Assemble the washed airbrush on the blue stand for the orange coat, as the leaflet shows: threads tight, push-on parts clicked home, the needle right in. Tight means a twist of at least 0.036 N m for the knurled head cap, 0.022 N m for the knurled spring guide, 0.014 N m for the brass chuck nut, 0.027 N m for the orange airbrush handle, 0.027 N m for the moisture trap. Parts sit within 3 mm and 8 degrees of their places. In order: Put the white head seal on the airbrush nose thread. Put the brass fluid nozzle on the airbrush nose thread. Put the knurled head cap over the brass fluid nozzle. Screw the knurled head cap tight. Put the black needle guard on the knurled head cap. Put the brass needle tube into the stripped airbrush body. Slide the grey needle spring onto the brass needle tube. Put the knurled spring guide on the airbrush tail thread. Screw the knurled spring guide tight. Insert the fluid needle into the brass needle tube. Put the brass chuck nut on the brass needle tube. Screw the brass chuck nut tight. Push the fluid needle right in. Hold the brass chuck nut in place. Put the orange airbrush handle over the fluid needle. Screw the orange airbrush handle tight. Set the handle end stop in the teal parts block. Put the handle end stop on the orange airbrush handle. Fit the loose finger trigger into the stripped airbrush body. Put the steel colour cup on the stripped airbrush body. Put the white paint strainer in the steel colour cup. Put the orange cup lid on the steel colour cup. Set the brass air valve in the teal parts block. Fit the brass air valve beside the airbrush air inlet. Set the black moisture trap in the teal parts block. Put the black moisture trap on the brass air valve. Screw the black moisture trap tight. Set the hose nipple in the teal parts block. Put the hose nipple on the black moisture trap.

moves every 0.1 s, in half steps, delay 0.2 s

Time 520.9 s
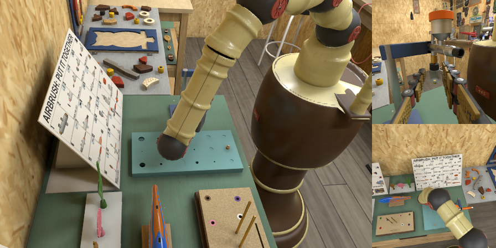C543 R531650456539500592592499461034e551558422

hold
hold
hold
hold
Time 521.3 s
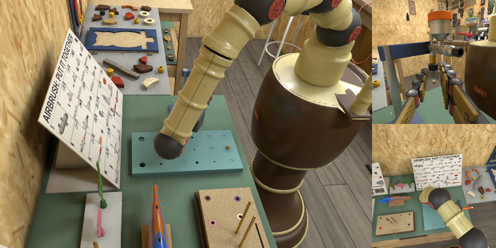C543 R531649456540500592592500460021e550560423

hold
R500496504500500500496
hold
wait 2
R501496503
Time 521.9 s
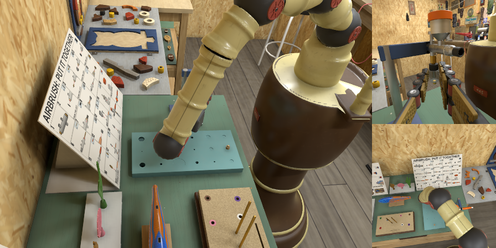C543 R531649456541500591591500459020e549560423

hold
hold
R503496504498488499500
R504496502498474499500
R506494501498458499500
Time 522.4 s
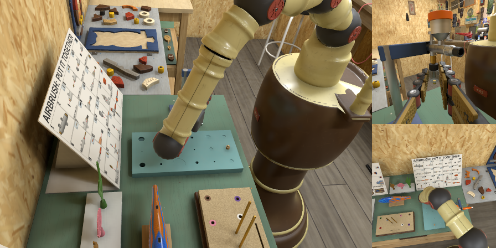C543 R531649456540500592592500460020e549560423

R506494501500450500500
R508492502500438500500
R510492502502426501500
R512492503502416501500
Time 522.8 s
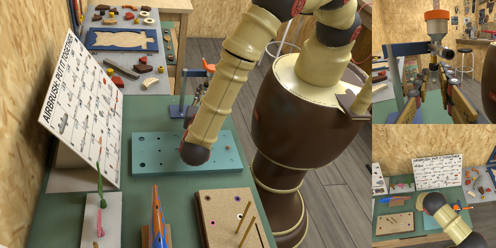C543 R532649456511500599599500489020e558555417

R511492505502414501500
R511492505500416500500
R510492507500420500500
R507492508501432503500
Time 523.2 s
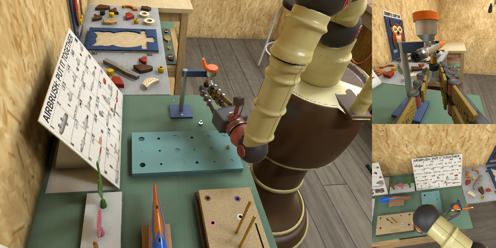C543 R534649456453501588588500547020e576546409

R506492507501444503500
R504492506501458503500
R504492506499468502515
R503492504500482504514
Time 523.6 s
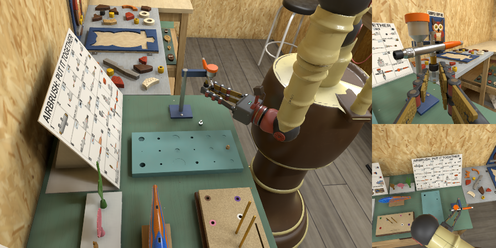C543 R535649457418501558558499582020e586545408

hold
R501492503501500503500
hold
R503498504
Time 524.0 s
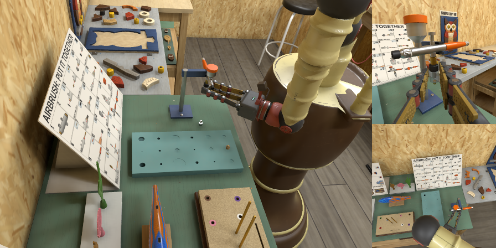C543 R535649457412500548548500588024e587546409

R501500503499504502500
R500500500500516500500
R498500499500532500500
R499500497500550500500
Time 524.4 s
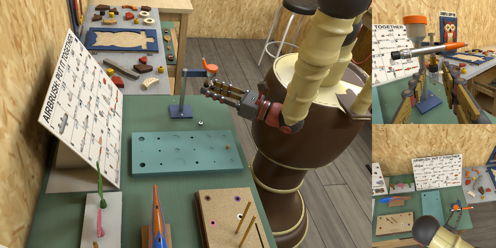C543 R535649457413500549549500587034e587546409

R497500496500564500500
R495498496500582500500
R492498498499596502500
R491498500499604502500
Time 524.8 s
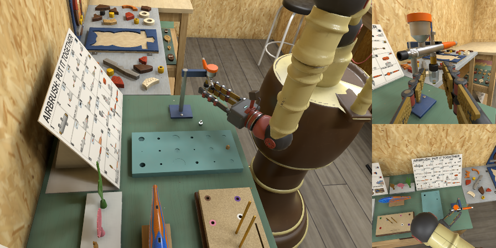C543 R534649456436500577577500564034e584545408

R490498502498602499500
R494498504498592499500
R496496505500578500500
R499496506502560501500
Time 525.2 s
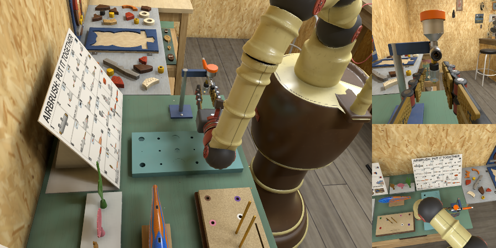C543 R532650455501500600600500499034e565551413

R500496504502544501484
R501496503500524500500
R503496504
hold
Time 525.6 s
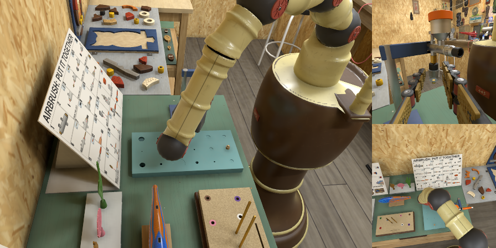C543 R531649456539500592592500461034e551559422

hold
hold
hold
R499498502500500500496
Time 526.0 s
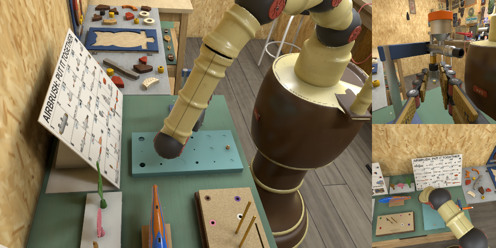C543 R531649456540500592592500460021e550559423

R501498503500498500500
R501496503500488500500
R504496502500474500500
R504496500500460500500
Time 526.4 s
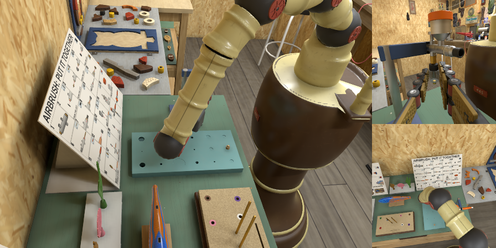C543 R531649456539500592592500461020e550559423

R506494501500450500500
R508492502500438500500
R510492502500426500500
R512492503500416500500
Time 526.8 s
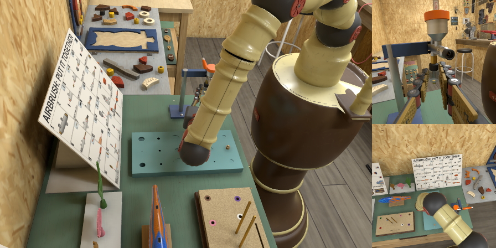C543 R532649456511500599599500489020e558555417

R512492503502412501500
R511492505502414501500
R510492507502420501500
R507492508501432503500
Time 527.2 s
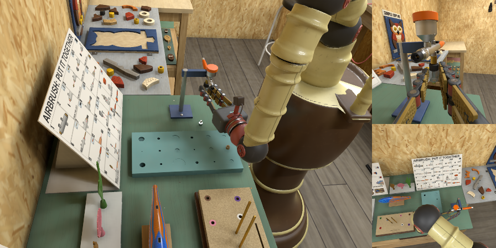C543 R534649456453501588588500547020e576546410

R506492507501444503500
R504492506501456503500
R504494506499468502515
R503494504499482502514
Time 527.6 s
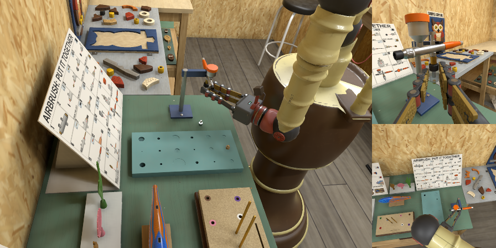C543 R535649457418501558558499582020e586545409

R503494504
hold
hold
hold
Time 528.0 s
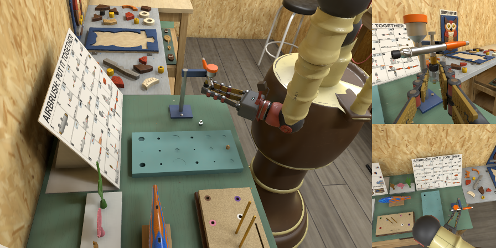C543 R535649457412501547547500588020e587546409

hold
hold
R501498503500502500500
R502498501500514500500
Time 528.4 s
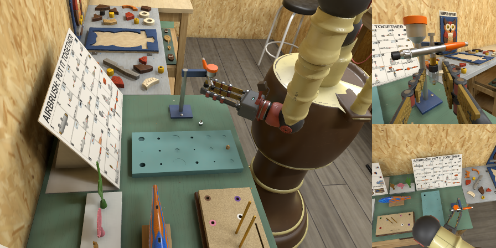C543 R535649457412500548548500588034e587546409

R500500500500530500500
R497500496500550500500
R495498496500566500500
R494498495499582502500
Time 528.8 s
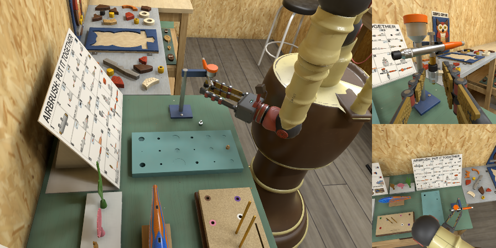C543 R535649457420500559559500580034e587545409

R493498497499596502500
R492498498500604500500
R491498500500602500500
R493498506500592500500
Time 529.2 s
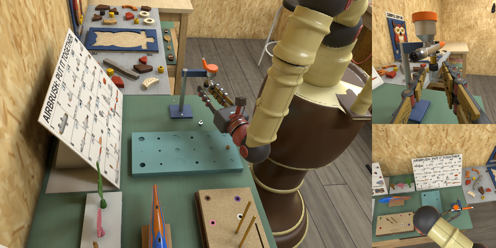C543 R533649456466500594594500534034e576547409

R495496506500578500500
R497494505500560500500
R500494504500544500484
R503496504502524501500
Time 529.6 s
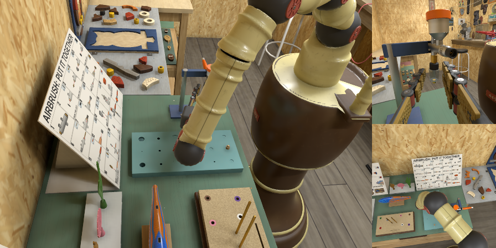C543 R531650456526500597597499474034e556556418

hold
hold
hold
hold
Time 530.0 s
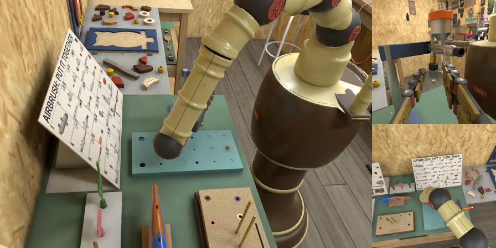C543 R531649456540500592592500460034e550560423

hold
R501496503498500499495
hold
hold
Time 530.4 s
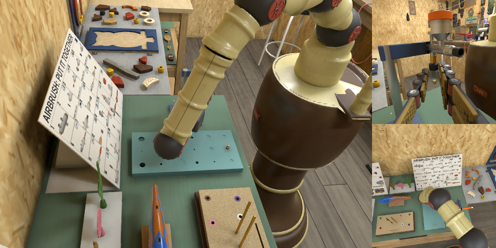C543 R531649456540500592592500460020e550560423

R501496503500488500500
R503496504500474500500
R505494503500460500500
R508494502500450500500
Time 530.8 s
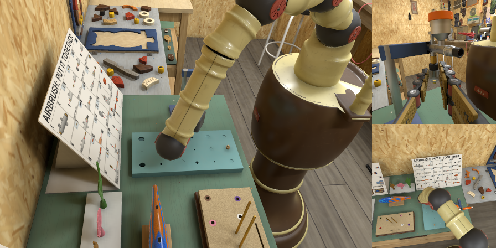C543 R531649456538500592592500462020e550559423

R508492502500436500500
R510492502500426500500
R512492503500418500500
R511492505502414501500
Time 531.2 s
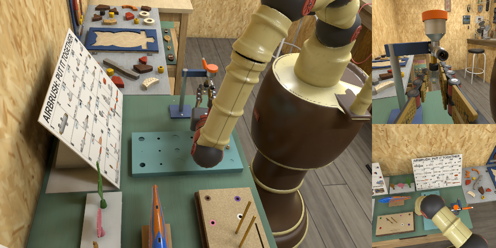C543 R532649456497500600600500503020e562553415

R510492507501414503500
R510492507501420503500
R508492506501432503500
R506492507501444503500
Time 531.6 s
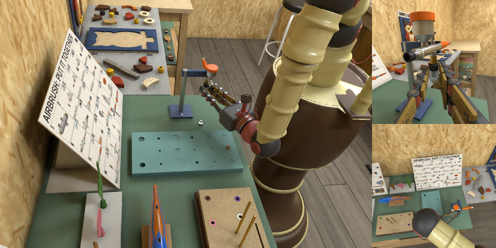C543 R534649456440501580580500560020e580545409

R504492506501458503500
R504492506499468502514
R503492504499482502500
hold
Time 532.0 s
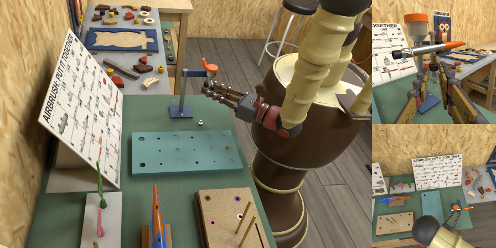C543 R535649457415501552552499585020e587545409

Re491508487
R501498503
hold
R501498503500504500500
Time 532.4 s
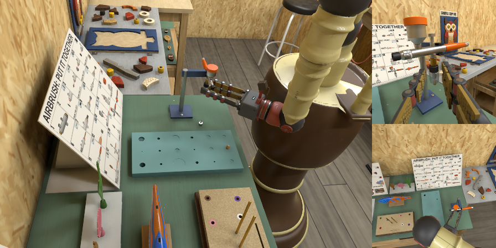C543 R535649457412501547547500588034e587545410

R501498503500516500500
R500500500499530502500
R497500496501550503500
R496500494500566500500
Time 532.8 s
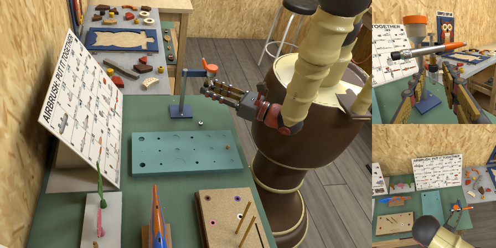C543 R535649457416500554554500584034e587545409

R494498495500582500500
R492498498500594500500
R491498500500602500500
R492498503498602499500
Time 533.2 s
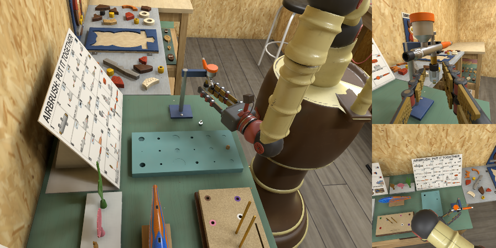C543 R534649456450499587587500550034e581546408

R494498504500592500500
R496496505500578500500
R497496505500560500500
R499494506500544500484
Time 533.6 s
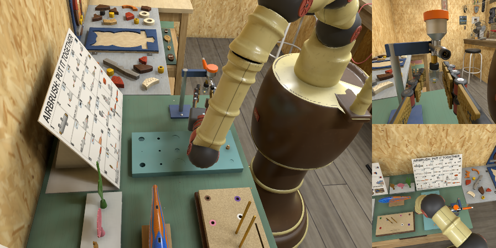C543 R532650455514500599599500486034e560554415

R502496505502526501500
R503496504
hold
hold
